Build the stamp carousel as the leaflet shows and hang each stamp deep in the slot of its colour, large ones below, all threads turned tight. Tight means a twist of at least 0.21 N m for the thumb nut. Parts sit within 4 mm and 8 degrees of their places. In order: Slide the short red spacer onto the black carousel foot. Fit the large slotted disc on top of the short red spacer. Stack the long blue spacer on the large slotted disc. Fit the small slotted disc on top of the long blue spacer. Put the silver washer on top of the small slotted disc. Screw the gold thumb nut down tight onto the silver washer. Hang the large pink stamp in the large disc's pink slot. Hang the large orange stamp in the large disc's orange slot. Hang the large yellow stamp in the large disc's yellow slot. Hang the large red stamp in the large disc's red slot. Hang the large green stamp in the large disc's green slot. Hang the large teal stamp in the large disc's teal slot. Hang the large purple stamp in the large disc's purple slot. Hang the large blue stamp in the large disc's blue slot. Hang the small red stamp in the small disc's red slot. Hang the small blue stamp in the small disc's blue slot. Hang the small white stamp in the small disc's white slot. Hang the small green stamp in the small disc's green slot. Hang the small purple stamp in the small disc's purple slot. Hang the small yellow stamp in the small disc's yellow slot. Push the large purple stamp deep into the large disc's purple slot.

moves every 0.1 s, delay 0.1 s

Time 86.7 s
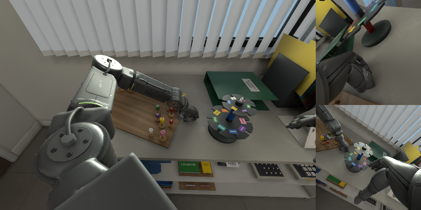C545 R594578293482598501507500600081t513490603i518589604m503590605r489590602l476588586e604517197 L542641359502600500402502480005t514475590i515450591m505463553r492466548l482466544e454560346 E549545

L499492498t500497498i500503499r500499500l500499499
Lt500498499i500502500m500500502r500499501l500499500
Lm500500503l500500501
Lr500500502l500500502
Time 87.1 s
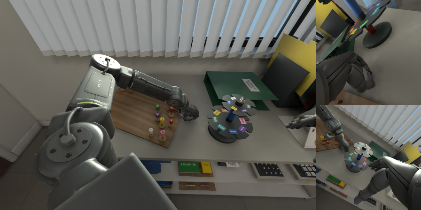C545 R594578293482598501507500600081t513490603i518589604m503590605r489590602l476588586e604517197 L542639359502600500402502480005t514474590i515450592m505463554r492465548l482466543e453560346 E549545

L500499499t500497499i500504498m500500502
hold
hold
hold
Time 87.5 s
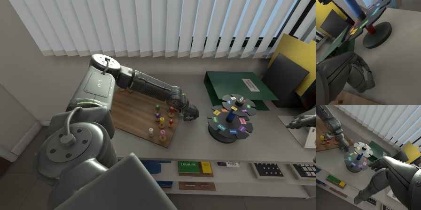C545 R594578293482598501507500600081t513490603i518589604m503590605r489590602l476588586e604517197 L542638359502600500402502480005t514475590i515450592m505463556r492465550l482466545e453559346 E549545

hold
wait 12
L500479497
L500458495
L501441493
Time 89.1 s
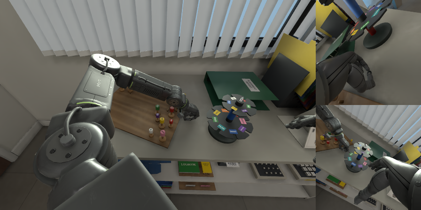C545 R594578293482598501507500600081t513490603i518589604m503590605r489590602l476588586e604517197 L542636358502600500402502480005t514475591i515451592m505463556r492465550l482466545e452559346 E549545

L502434491
L504432490t500498500i500502500r500500501l501501501
L507433489500501500500t500499501i500500501m500501506r500501506l501502505
L506451491t500496501i500503501
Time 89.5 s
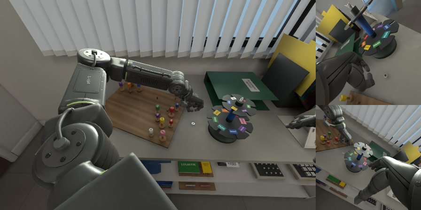C545 R594578293482598501507500600081t513490603i518589604m503590605r489590602l476588586e604517197 L543617356503600501402503479000t514471590i516454591m505463557r492465551l482466546e447554345 E549545

L504471494t500496501i500503501
Lt500495500
Lt500496500i500502500
Lt500496500
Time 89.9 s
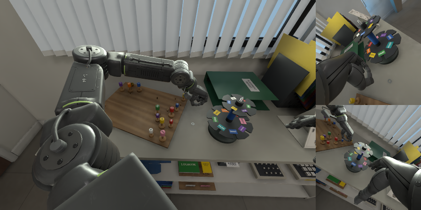C545 R594578293482598501507500600081t513490603i518589604m503590605r489590602l476588586e604517197 L544607355502600501402503480000t514467591i516456592m506464562r492466556l483468550e446551345 E549545

Lt501498499i501503498r500500499
L500504498t501498498i501504497m500500499l500500499
L500520497500500499500t500503499i500498499
L501537496500500498500t499509500i498489500m500499500
L501549496501500498500t499513501i498485500r500500501l500500501
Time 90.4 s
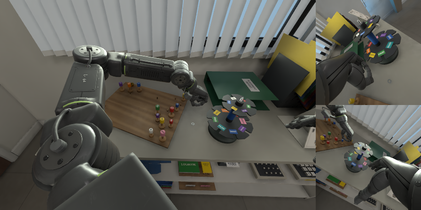C545 R594578293482598501507500600081t513490603i518589604m503590605r489590602l476588586e604517197 L544608355503600500402503480000t515467590i516457591m506464561r492466555l482468549e447552345 E549545

L501552496501500497500
L500548496i499493500
L500541495t500503499
L500532496500500498500
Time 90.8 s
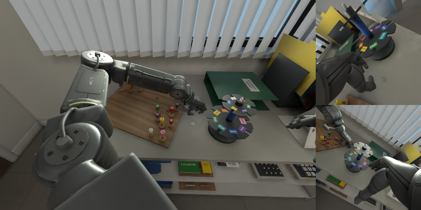C545 R594578293482598501507500600081t513490603i518589604m503590605r489590602l476588586e604517197 L545624354505600501402505480014t514479591i514442591m506463562r492466556l482468550e449557346 E549545

L500524497
L500516498
L500509498
hold
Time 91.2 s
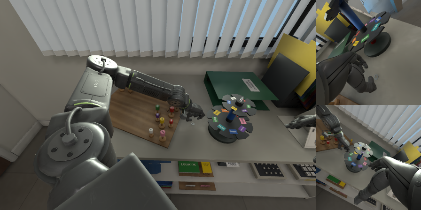C545 R594578293482598501507500600081t513490603i518589604m503590605r489590602l476588586e604517197 L545633353507600501402507480016t514480590i514441591m506463562r492466556l482468550e451560346 E549545

hold
L500500499
hold
hold
L500506499e505501501
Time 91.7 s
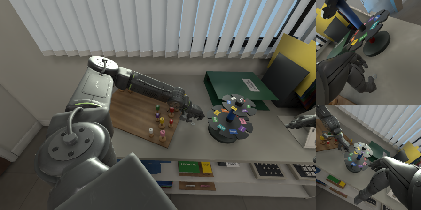C545 R594578293482598501507500600081t513490603i518589604m503590605r489590602l476588586e604517197 L545634353507600501402507480016t514480590i514441591m506463562r492466556l482468550e451561346 E549545

L500512499e506503501
L500515499e506504501
L499515498e507505501
L499512499
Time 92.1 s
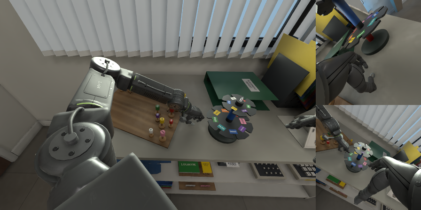C545 R594578293482598501507500600081t513490603i518589604m503590605r489590602l476588586e604517197 L545637353507600501402507480016t514480590i514441591m506463562r492466556l482468550e452561346 E549545

L500510499
L500508499501500500500
L500506499
hold
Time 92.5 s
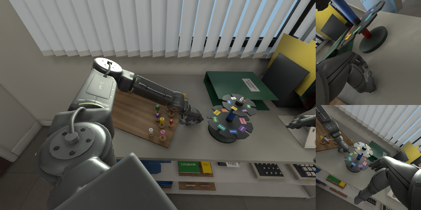C545 R594578293482598501507500600081t513490603i518589604m503590605r489590602l476588586e604517197 L545640353507600501402507480016t514480590i514441591m506463562r492466556l482468550e453562346 E549545

L499502499
Lt501500501
Lt501500502
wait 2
Lt501496501i501505500
hold
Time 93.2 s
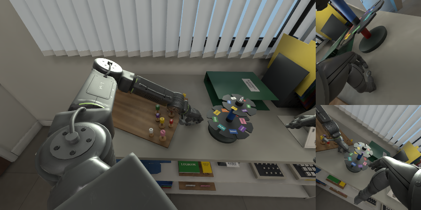C545 R594578293482598501507500600081t513490603i518589604m503590605r489590602l476588586e604517197 L545641353507600501402507480015t514479590i514441591m506463562r492466556l482468550e454563347 E549545

L500501499i501505500
Li500505500
Li500505500
Lt500498501i500505500
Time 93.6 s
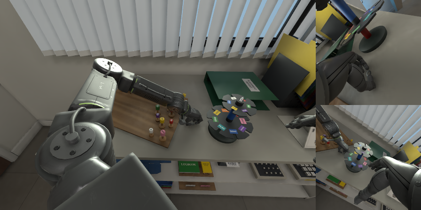C545 R594578293482598501507500600081t513490603i518589604m503590605r489590602l476588586e604517197 L545641353507600501402507480008t514476590i515447592m506463562r492466556l482468550e454563346 E549545

Lt501497501i501505500
Lt501497501i501505500
Lt501500500i500501499
Lt500498499i500503498m500500499r500500499l500499499
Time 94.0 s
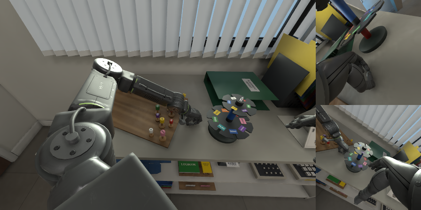C545 R594578293482598501507500600081t513490603i518589604m503590605r489590602l476588586e604517197 L545640353507600501402507480005t514475590i515451592m506463562r492466556l482468550e454563346 E549545

Lt501496498i501505497m500500497r500500497l501500498
hold
Lt501495498m500500497l501500498
Lm500500497r500500498l500500498
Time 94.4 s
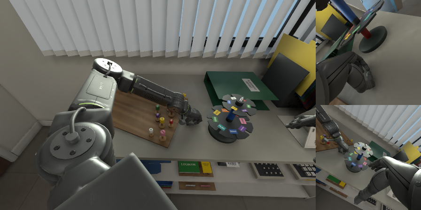C545 R594578293482598501507500600081t513490603i518589604m503590605r489590602l476588586e604517197 L545641353507600501402507480005t514474590i516451592m506463560r492466554l483467549e454563346 E549545

Lr500500498l500500498
hold
Lm500500498r499500498l500500498
hold
Lm500500498r500500498l500500498
L500500499m500500498r500499498l500499498
L500499499
L500497499
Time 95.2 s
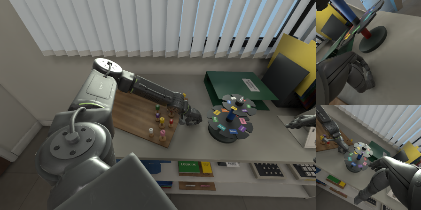C545 R594578293482598501507500600081t513490603i518589604m503590605r489590602l476588586e604517197 L545641353507600501402507480005t514474590i516451592m506463554r492466549l482467544e454563346 E549545

L500495499m500499499r500499499l500499499
L500491499
L499489499
L499489499
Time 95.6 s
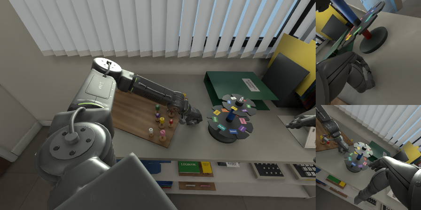C545 R594578293482598501507500600081t513490603i518589604m503590605r489590602l476588586e604517197 L545639353507600501402507480005t514474590i516451592m506462553r492465548l482466543e453562346 E549545

hold
hold
hold
hold
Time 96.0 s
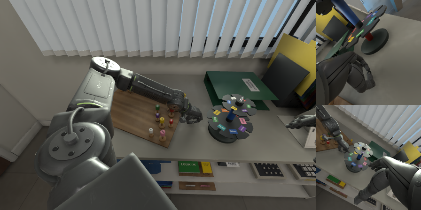C545 R594578293482598501507500600081t513490603i518589604m503590605r489590602l476588586e604517197 L545637353507600501402507480005t515474590i516451592m506462553r492464548l482466543e452561346 E549545

L500497499
L500494499
L499489499
L498485499
L496480500500500501500
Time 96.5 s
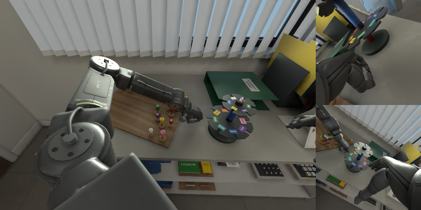C545 R594578293482598501507500600081t513490603i518589604m503590605r489590602l476588586e604517197 L545635353507600502402507480005t515474590i516451592m506462553r492464548l482466543e452561346 E549545

L495476500
L494470501
L493466501499500501500
L493460501499500502500
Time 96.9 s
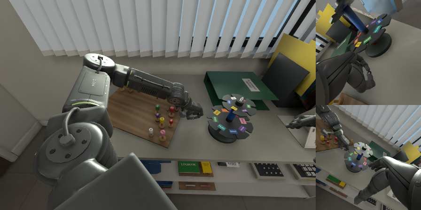C545 R594578293482598501507500600081t513490603i518589604m503590605r489590602l476588586e604517197 L543628354506600502402506480005t515474590i516451592m506462553r492464548l482466543e449558346 E549545

L494455500
Re501501501 L498452500500500502500e494483498
L502451498500500502500
L508452496
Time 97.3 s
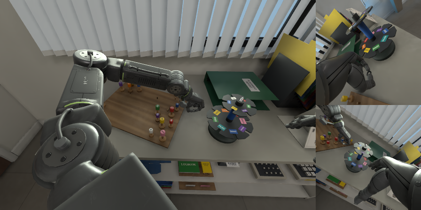C545 R594578293482598501507500600081t513490603i518589604m503590605r489590602l476588586e604517197 L542614354504600501402504480005t515474590i516451592m506462553r492464548l482466543e445554344 E549545

L513453494499500502500
L519455493
L524458492499500502500
L529461490
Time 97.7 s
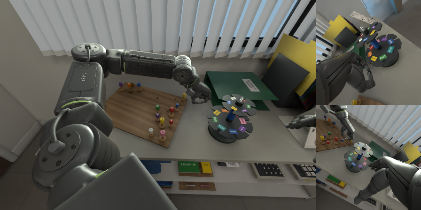C545 R594578293482598501507500600081t513490603i518589604m503590605r489590602l476588586e604517197 L546600353503600500402503480005t515474590i516451592m506462553r492464548l482466543e447550345 E549545

L532463488500500502500
L535466487e538481504
L537469487e540480502
L539473486
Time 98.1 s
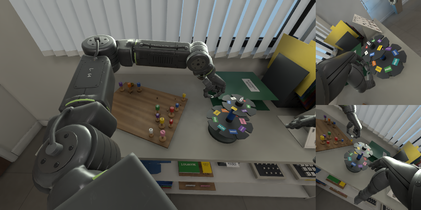C545 R594579293482598501507500600081t513490603i518589604m503590605r489590602l476588586e604518197 L556590350500600500402500480005t515474590i516451592m506462553r492464548l482466543e456545346 E549545

L541478486
L540483486
L538488486
L533493488
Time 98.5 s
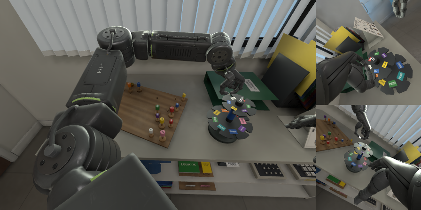C545 R594578293482598501507500600081t513490603i518589604m503590605r489590602l476588586e604517197 L568583346500600500402500480005t515474590i516451592m506462553r492464548l482466543e469539347 E549545

L528498489
L522500492
L517502493
L512501495
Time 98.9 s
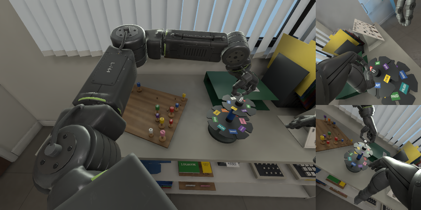C545 R594578293482598501507500600081t513490603i518589604m503590605r489590602l476588586e604517197 L577582343500600500402500480005t515474590i516451592m506462553r492464548l482466543e478538346 E549545

L509501496
hold
hold
hold
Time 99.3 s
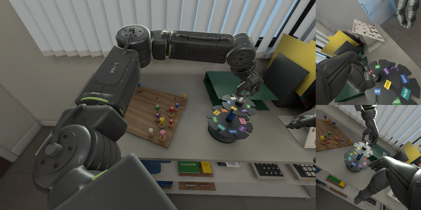C545 R594578293482598501507500600081t513490603i518589604m503590605r489590602l476588586e604517197 L580583342500600500402500480005t515474590i516451592m506462553r492464548l482466543e482538345 E549545

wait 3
L499500499
hold
hold
L498501499
L498502500
L498504500
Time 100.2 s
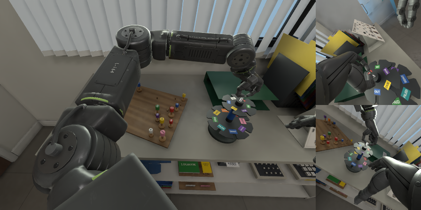C545 R594578293482598501507500600081t513490603i518589604m503590605r489590602l476588586e604517197 L580583342500600500402500480005t515474590i516451592m506462553r492464548l482466543e482538345 E549545

L499505500
L499506499e501501500
L500506499e503499499
L499506499
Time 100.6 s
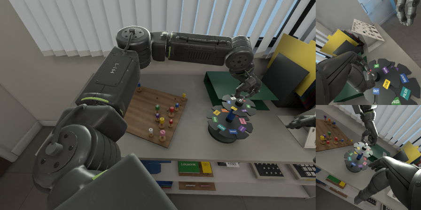C545 R594578293482598501507500600081t513490603i518589604m503590605r489590602l476588586e604517197 L580585342501600500402500480005t515474590i516451592m506462553r492464548l482466543e482539345 E549545

L499506499
L499506499
L499506499
L499506499
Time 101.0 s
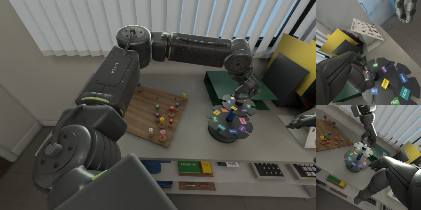C545 R594578293482598501507500600081t513490603i518589604m503590605r489590602l476588586e604517197 L580586342500600500402500480005t515474590i516451592m506462553r492464548l482466543e482539345 E549545

L499506499
L499505499
hold
hold
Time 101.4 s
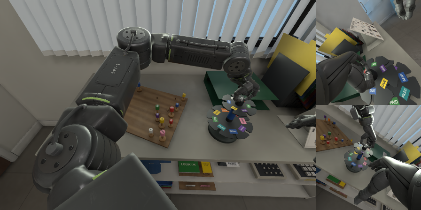C545 R594578293482598501507500600081t513490603i518589604m503590605r489590602l476588586e604517197 L580588342500600500402500480005t515474590i516451592m506462553r492464548l482466543e482540345 E549545

hold
hold
Lt500498499i500503499
Lt500501500i500501500
L499498499i500499500
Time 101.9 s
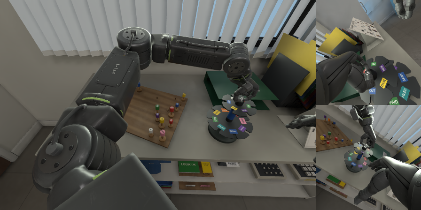C545 R594578293482598501507500600081t513490603i518589604m503590605r489590602l476588586e604517197 L580589342500600500402500480005t515474590i516451592m506462553r492464548l482466543e482540345 E549545

L499496499t500502500i500498500
L499485500t500503500i500497500
L497474501t499507501i499491500m500501503r500501502l500500502
L491469505t500505500m500502506r500503503l500501503
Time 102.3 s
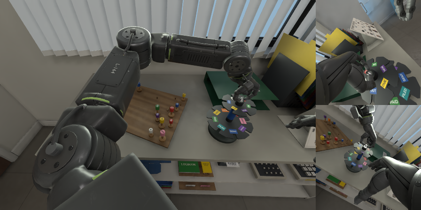C545 R594578293482598501507500600081t513490603i518589604m503590605r489590602l476588586e604517197 L580587342500600500402500480009t515477590i516449592m506462553r492464548l482466543e482539345 E549545

L485470509t500502500i499494499m500502506r500501505l500502505
L484480510m500500505
L487490508m500500504r500500502l501500503
Lr500500502l501500501
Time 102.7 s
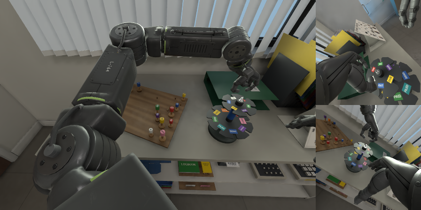C545 R594578293482598501507500600081t513490603i518589604m503590605r489590602l476588586e604517197 L576579345501600500402501480015t514480590i514441591m506464560r492466553l482467548e478537345 E549545

Ll501500501
Lr500500502l500500502
Ll500500501
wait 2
Lt500500501i499499502m500500501
Lt500505507i500493509m499499510
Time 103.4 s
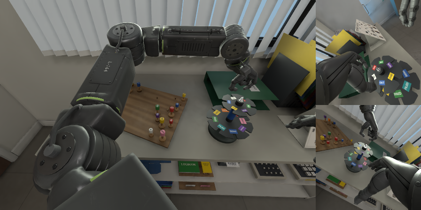C545 R594578293482598501507500600081t513490603i518589604m503590605r489590602l476588586e604517197 L575578346500600500402500480015t514480590i514441591m506464562r492466555l482467550e477537345 E549545

Lt500516513i501481513m498487529
Lt499525512i503475510m499468539
Lt499525506i505479504m500451532
Lt498516500i505489500m501463515
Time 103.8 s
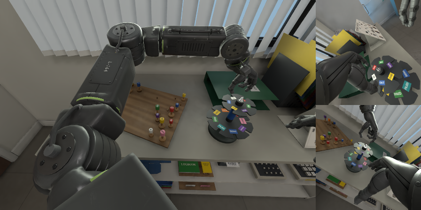C545 R594578293482598501507500600081t513490603i518589604m503590605r489590602l476588586e604517197 L575578346500600500402500480044t514495603i515422605m504453591r492466555l482467550e477537345 E549545

Li503496499m501476502
Lm501490499
Lt500501500
hold
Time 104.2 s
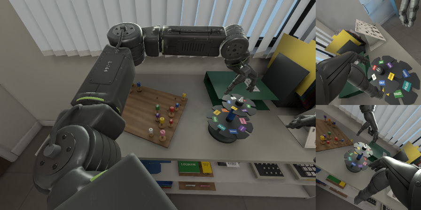C545 R594578293482598501507500600081t513490603i518589604m503590605r489590602l476588586e604517197 L575578346500600500402500480081t512510603i519413605m505413605r492466555l482467550e477537345 E549545

Li501497499
hold
L491500508500496500500t500495501i501504500m500505500
L476502524500489500500t500489501i500510500m500511500e480500502
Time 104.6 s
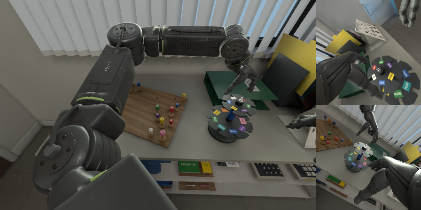C545 R594578293482598501507500600081t513490603i518589604m503590605r489590602l476588586e604517197 L575578346500600500402500480081t513511603i520413605m505411605r492466555l482467550e477537345 E549545

L462505539500483500500t500488501i500510500m500512500
L453508549500479500500t500487500m500512500
L449512553500477500500t500495500i500506499m500505500
L448514553500476500500t500495500i500503500m500505500
